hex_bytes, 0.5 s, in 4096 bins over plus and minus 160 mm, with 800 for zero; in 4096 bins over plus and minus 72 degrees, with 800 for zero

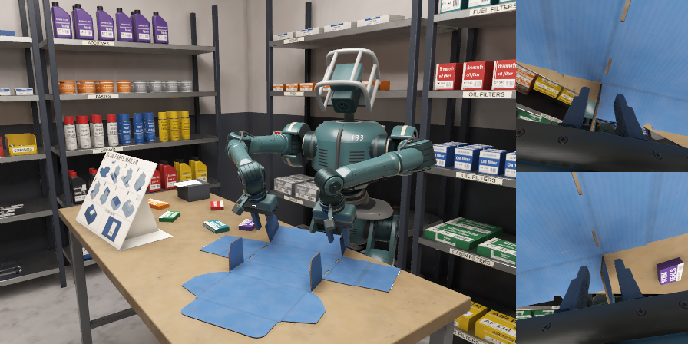R 16 434 1249, 20 91 35, -87 0 50, 36. L 229 435 1130, 22 91 35, -87 2 50, 36. Base. Camera 1303, 0 20 98, 100 1 0

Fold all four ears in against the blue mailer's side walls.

A5E8084227FFA46803AB997D7E945C7FB9AC7F8AB8800800800
